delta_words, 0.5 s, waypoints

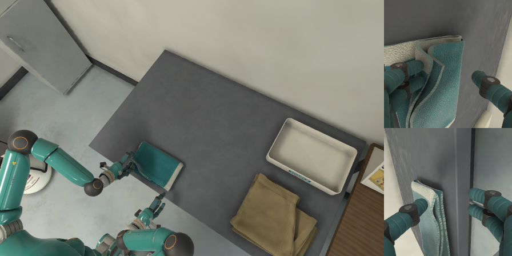R -256 1144 131, 45 56 69, -30 83 -47, 50, tips 0 -34 145, 12 33 147, -12 33 147. L -395 1099 313, 40 65 65, 35 -76 54, 59, tips 0 39 146, 12 -38 147, -12 -38 147. Base. Camera 1170, -9 92 39, 99 10 0

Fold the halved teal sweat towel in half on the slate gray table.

R open 1t500500500i500500500m500500500 L right 2 down 6 away 2 open 1t500500500i500500500m500500500 B500500500
